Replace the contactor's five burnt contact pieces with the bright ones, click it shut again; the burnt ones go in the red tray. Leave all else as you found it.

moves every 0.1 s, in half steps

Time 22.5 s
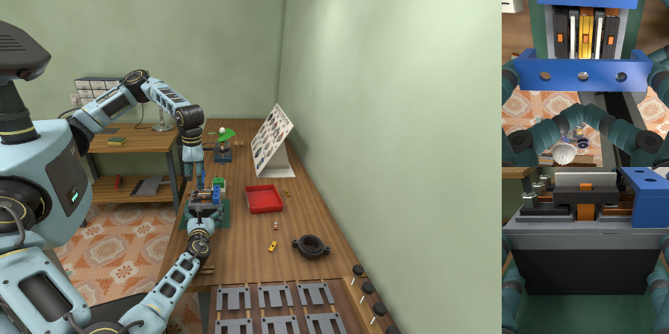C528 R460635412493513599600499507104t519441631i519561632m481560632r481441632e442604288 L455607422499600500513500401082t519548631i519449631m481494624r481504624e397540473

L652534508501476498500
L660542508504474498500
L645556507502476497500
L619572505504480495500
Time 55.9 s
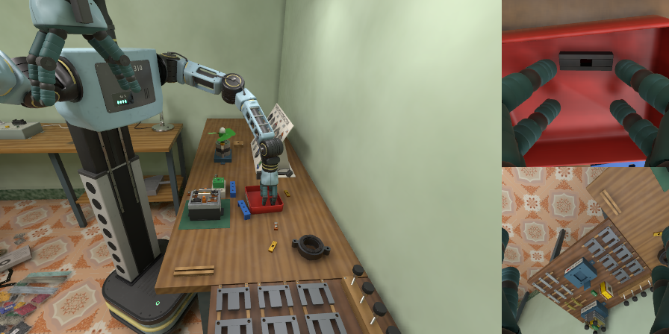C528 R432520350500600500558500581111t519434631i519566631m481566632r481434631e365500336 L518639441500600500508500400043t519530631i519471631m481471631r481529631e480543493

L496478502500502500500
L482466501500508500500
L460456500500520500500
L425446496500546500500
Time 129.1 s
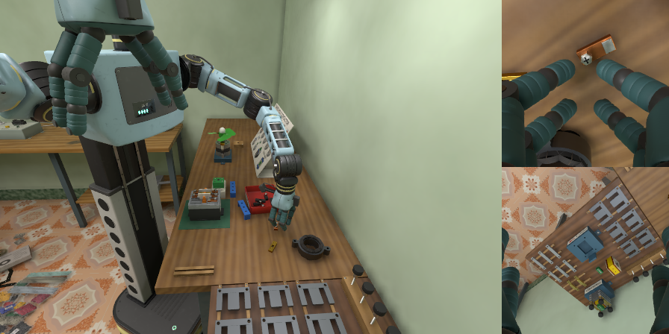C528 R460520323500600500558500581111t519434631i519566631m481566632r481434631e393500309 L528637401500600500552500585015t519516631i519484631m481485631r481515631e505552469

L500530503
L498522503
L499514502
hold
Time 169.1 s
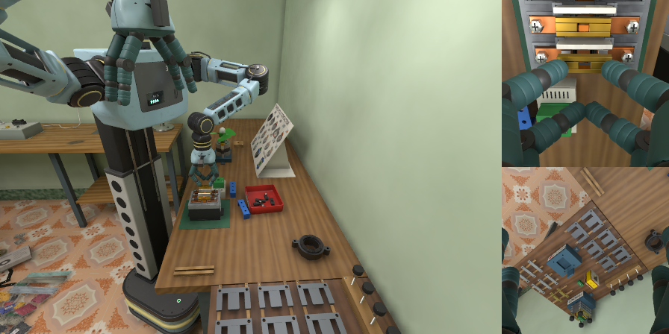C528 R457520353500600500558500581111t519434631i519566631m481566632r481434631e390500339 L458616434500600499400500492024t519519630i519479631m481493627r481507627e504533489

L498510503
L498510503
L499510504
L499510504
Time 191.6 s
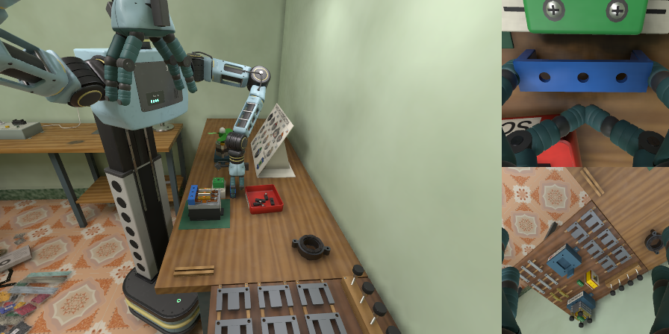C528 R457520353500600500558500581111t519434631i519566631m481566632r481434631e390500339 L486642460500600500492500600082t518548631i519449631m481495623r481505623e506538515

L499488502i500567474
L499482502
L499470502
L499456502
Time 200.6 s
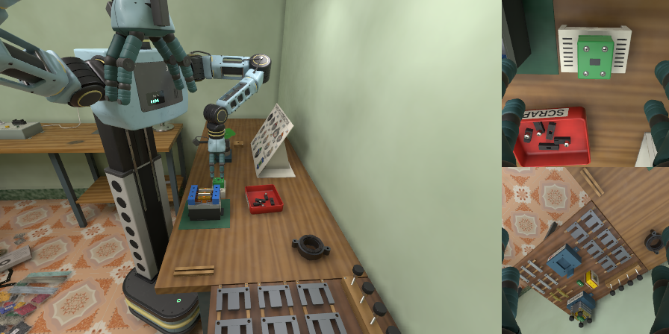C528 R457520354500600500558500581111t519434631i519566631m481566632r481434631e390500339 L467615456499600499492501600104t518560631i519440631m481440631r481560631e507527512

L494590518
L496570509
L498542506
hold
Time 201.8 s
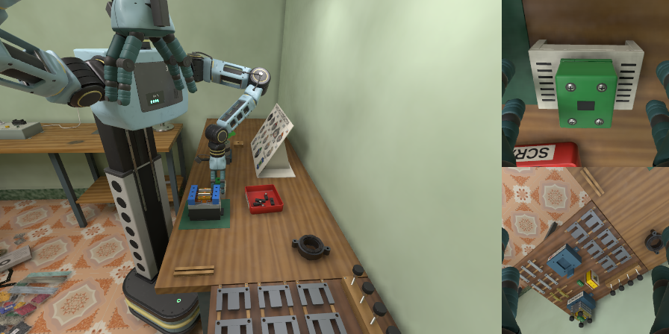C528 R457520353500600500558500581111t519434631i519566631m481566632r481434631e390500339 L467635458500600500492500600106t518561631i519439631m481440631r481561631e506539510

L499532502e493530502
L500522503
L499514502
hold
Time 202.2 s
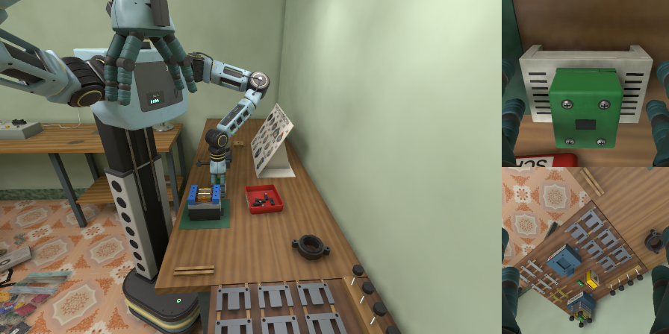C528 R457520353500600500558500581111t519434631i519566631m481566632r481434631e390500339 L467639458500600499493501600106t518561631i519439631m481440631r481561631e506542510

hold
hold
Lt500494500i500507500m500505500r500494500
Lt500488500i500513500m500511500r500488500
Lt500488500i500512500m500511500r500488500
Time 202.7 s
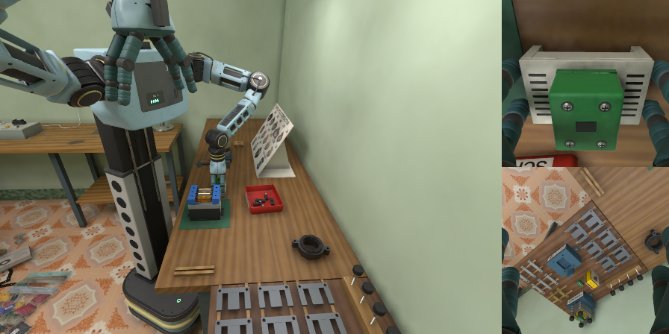C528 R457520353500600500558500581111t519434631i519566631m481566632r481434631e390500339 L467639458500600499493501600090t518553631i519447631m481446632r481554631e505543510

Lt500488500i500512500m500510500r500489500
Lt500499500i500502500m500499500r500499500
Lt500484501i500527500m500524501r500476501
Lt500468497i500551491m500549492r500453492
Lt500456492i500565479m500564481r500437481
Lm500563480
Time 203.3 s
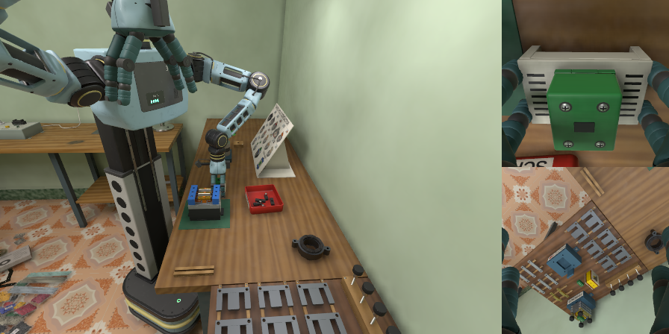C528 R457520353500600500558500581111t519434631i519566631m481566632r481434631e390500339 L467639458500600499493501600083t518549631i519450631m481450632r481550632e505543510

L499498502
L499494502
L499486502
L499476502
L500462503
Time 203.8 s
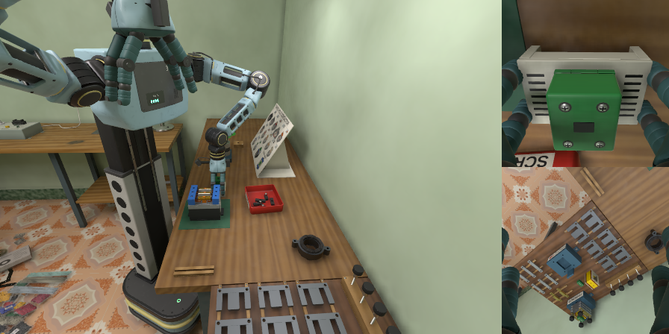C528 R457520353500600500558500581111t519434631i519566631m481566632r481434631e390500339 L467637458500600499493501600082t518549631i519450631m481450632r481549632e506542510

L499450504
L500448503
L498456503
L499474502
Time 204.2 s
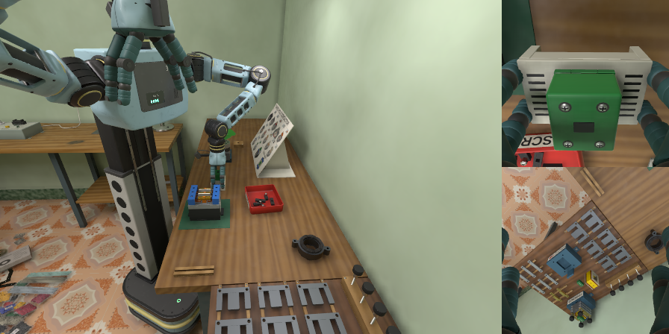C528 R457520353500600500558500581111t519434631i519566631m481566632r481434631e390500339 L467629458500600499493501600082t518549631i519450631m481450632r481549632e507537512

L499488502
hold
hold
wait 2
L499488502
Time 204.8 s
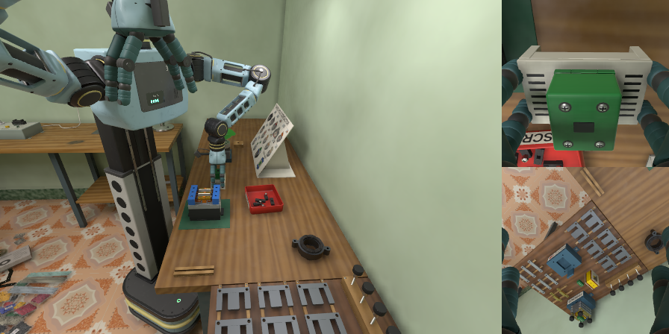C528 R457520353500600500558500581111t519434631i519566631m481566632r481434631e390500339 L467628458500600499493501600082t518549631i519450631m481450632r481549632e507536512

L499474502
L498446499
L498426493
L493414482
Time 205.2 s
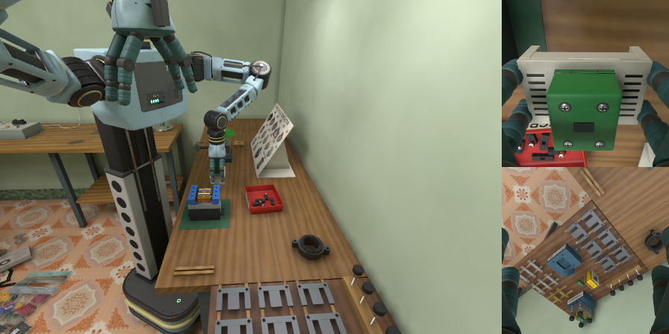C528 R457520353500600500558500581111t519434631i519566631m481566632r481434631e390500339 L467621458500600499493501600082t518549631i519450631m481450632r481549632e507532514

L489418464
L485440441
L480464417
L474484392
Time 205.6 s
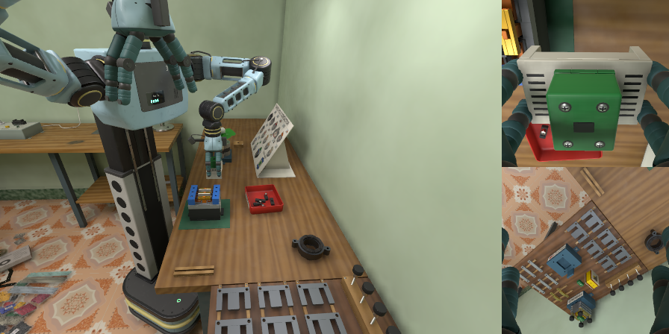C528 R457520354500600500558500581111t519434631i519566631m481566632r481434631e390500339 L465610447500600500493500600082t518549631i519450631m481450632r481549632e507527507

L469494376498500499500
L468500377
L470506394
L479512429498502499500
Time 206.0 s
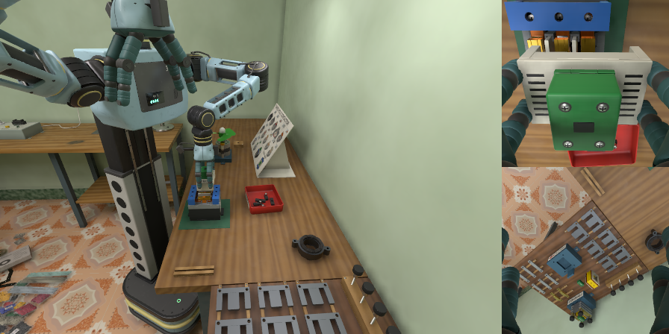C528 R457520353500600500558500581111t519434631i519566631m481566632r481434631e390500339 L460610429501600500493500600082t518549631i519450631m481450632r481549632e504530487

L489518459
L495514484
hold
L500502500
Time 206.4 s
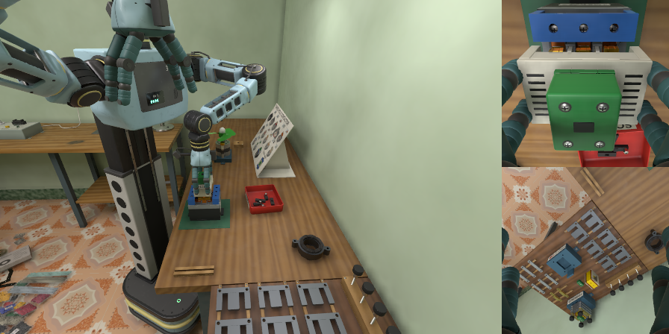C528 R457520353500600500558500581111t519434631i519566631m481566632r481434631e390500339 L459612423501600500494500600082t518549631i519450631m481450632r481549632e501532482

L500500503497500500500
hold
hold
hold
L500504503
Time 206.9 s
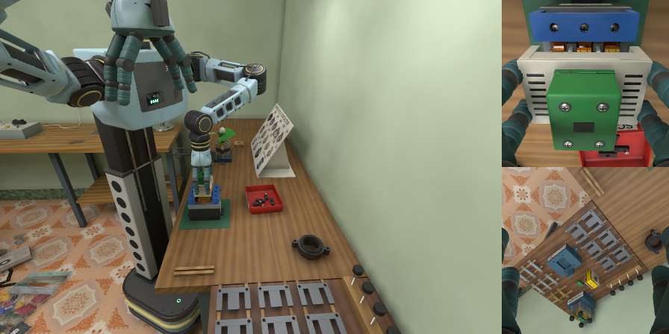C528 R457520353500600500558500581111t519434631i519566631m481566632r481434631e390500339 L459612423501600499494501600082t518549631i519450631m481450632r481549632e502532482

L499510502
L499524502
L499532502
L500536503
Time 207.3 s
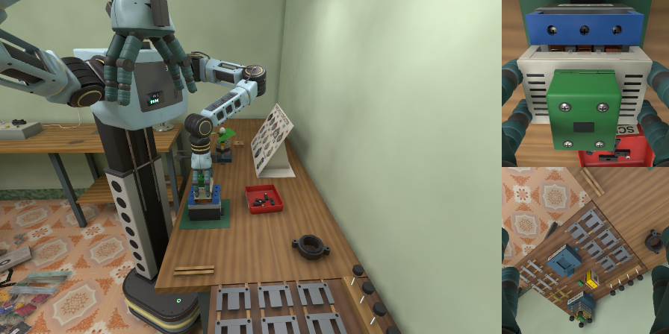C528 R457520353500600500558500581111t519434631i519566631m481566632r481434631e390500339 L459615423501600499494501600082t518549631i519450631m481450632r481549632e501534482

L500532503498498499500
L499522504
L498514503
L499506502500500500500
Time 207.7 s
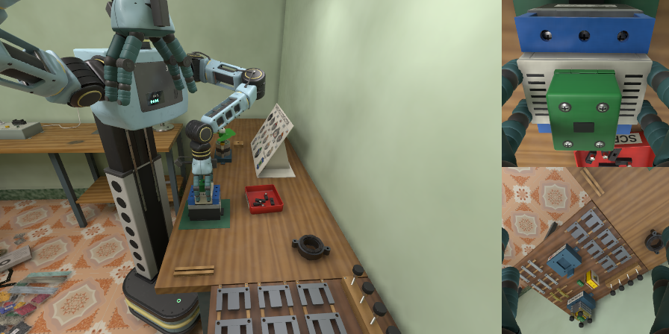C528 R457520353500600500558500581111t519434631i519566631m481566632r481434631e390500339 L459620423501600498493502600082t518549631i519450631m481450632r481549632e501536481

L499502502
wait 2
L500502503
L500504503
L500510503
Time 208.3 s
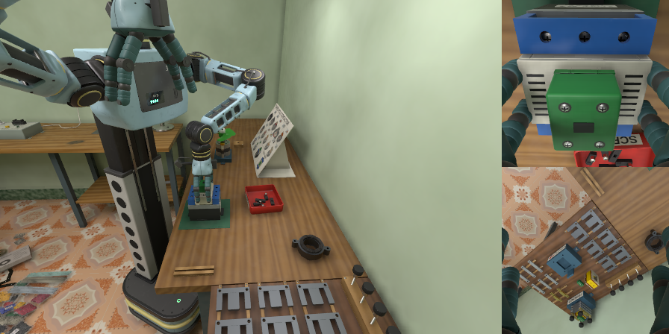C528 R457520353500600500558500581111t519434631i519566631m481566632r481434631e390500339 L459621423501600499493501600082t518549631i519450631m481450632r481549632e500537481

L499514502
L499518502
L500524503
L499524502
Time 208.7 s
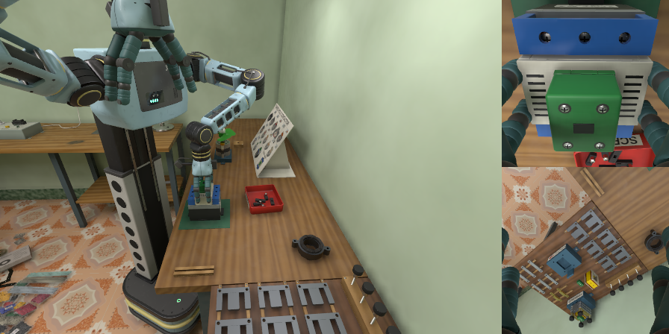C528 R457520354500600500558500581111t519434631i519566631m481566632r481434631e390500339 L459621423501600499493501600082t518549631i519450631m481450632r481549632e500537481

hold
L499518504
L499510504
L499502504
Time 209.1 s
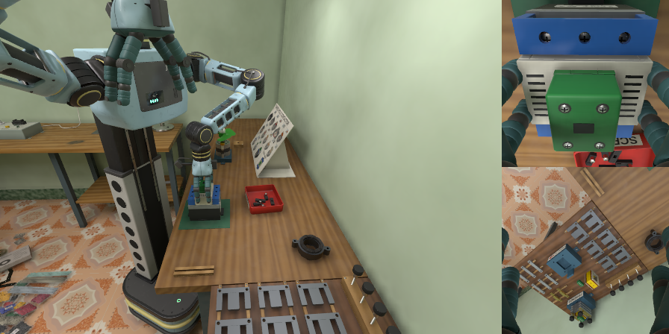C528 R457520353500600500558500581111t519434631i519566631m481566632r481434631e390500339 L459621423501600499493501600082t518549631i519450631m481450632r481549632e500537481

L499496504
L499494504
hold
hold
L498498503
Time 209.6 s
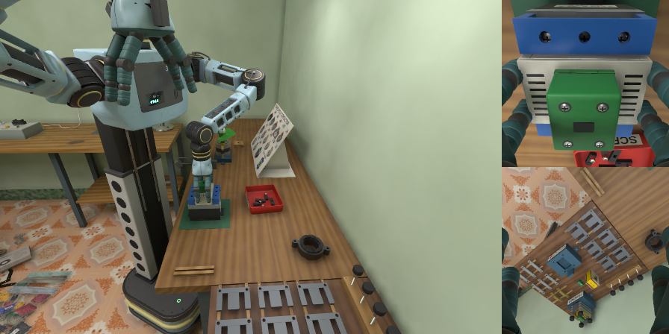C528 R457520353500600500558500581111t519434631i519566631m481566632r481434631e390500339 L459621423501600499493501600082t518549631i519450631m481450632r481549632e500537481

hold
L498498503500500500500
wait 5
Lt501459492i500561481m500560482r500441482
Lt500480500i500532498m500531498r500469498
Lt500501500i500499500m500499500r500501500
Lt500502500i500498500m500498500r500502500
Lt500504500i500496500m500496500r500504500
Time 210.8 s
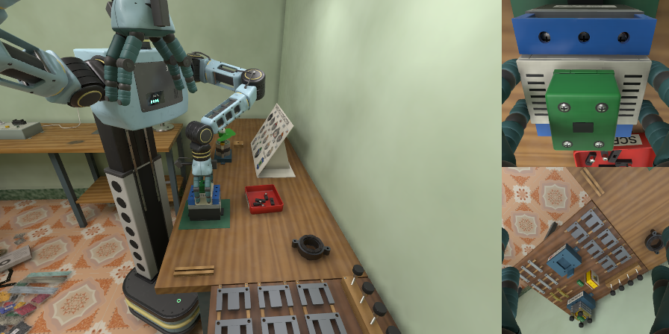C528 R457520353500600500558500581111t519434631i519566631m481566632r481434631e390500339 L459621423501600499493501600086t518550631i519448631m481448632r481550632e500537481

L499500502t500512500i500490500m500489500r500512500
Lt500517499i500484499m500485499r500516499
Lt500512500i500489500m500490499r500512499
Lt500505500i500495500r500505499
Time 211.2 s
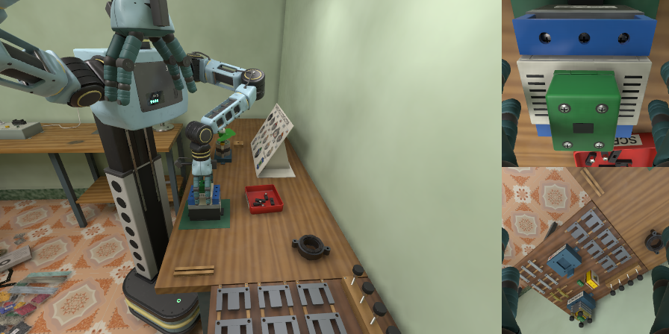C528 R457520353500600500558500581111t519434631i519566631m481566632r481434631e390500339 L459621423501600499493501600112t518566630i519434631m481434631r481565631e500537481

Lt500500501r500501500
hold
L499494504i500501500
L499486504
L500476503498500499500
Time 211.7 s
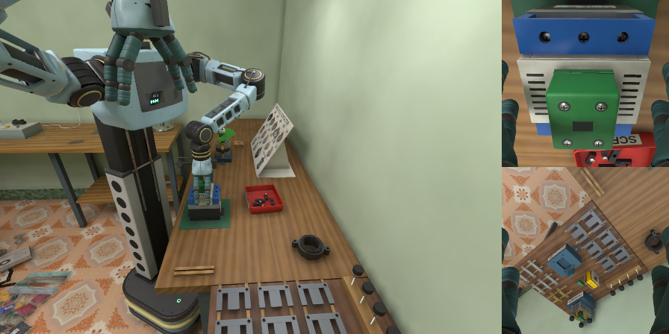C528 R457520353500600500558500581111t519434631i519566631m481566632r481434631e390500339 L459620423501600499493501600112t518567631i519434631m481434631r481566631e501536481

L500468503
L501458506
L500450513
L502434527
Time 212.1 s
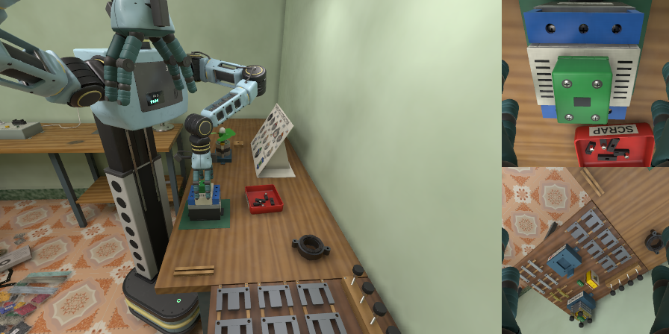C528 R457520353500600500558500581111t519434631i519566631m481566632r481434631e390500339 L459615424501600498493502600112t518566631i519434631m481434631r481566631e502533482

L506418545
L508402562
L511394571
L510402570
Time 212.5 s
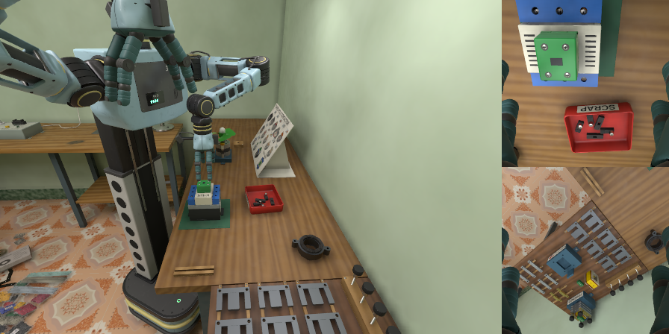C528 R457520353500600500558500581111t519434631i519566631m481566632r481434631e390500339 L461599432501600498493502600112t518566631i519434631m481434631r481566631e505524492

L508418562
L505446546
L504474531
L501492518
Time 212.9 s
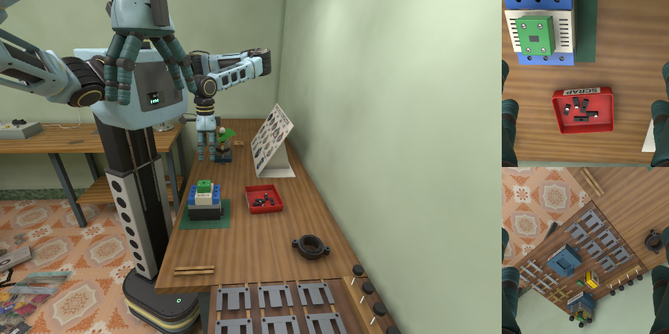C528 R457520353500600500558500581111t519434631i519566631m481566632r481434631e390500339 L462588441501600498493502600112t518566631i519434631m481434631r481566631e507518501

hold
hold
hold
hold
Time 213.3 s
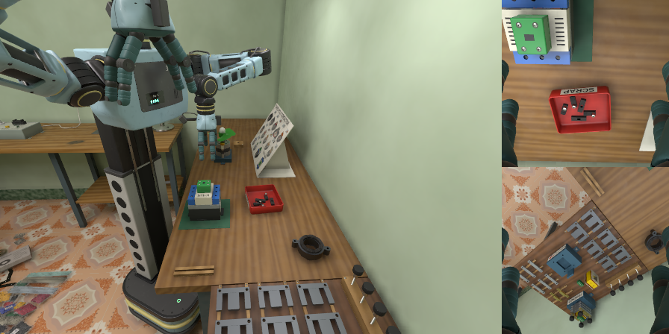C528 R457520353500600500558500581111t519434631i519566631m481566632r481434631e390500339 L462588441501600498493502600112t518566631i519434631m481434631r481566631e507518502

hold
hold
hold
hold
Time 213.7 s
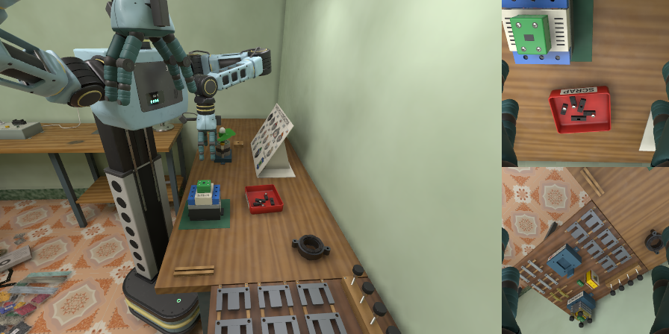C528 R457520353500600500558500581111t519434631i519566631m481566632r481434631e390500339 L462588441501600499493502600112t518566631i519434631m481434631r481566631e507518502

hold
hold
hold
hold
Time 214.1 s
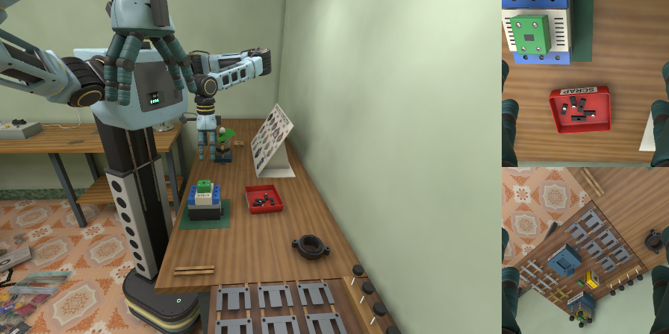C528 R457520353500600500558500581111t519434631i519566631m481566632r481434631e390500339 L462588441501600499493502600112t518566631i519434631m481434631r481566631e507518502

done
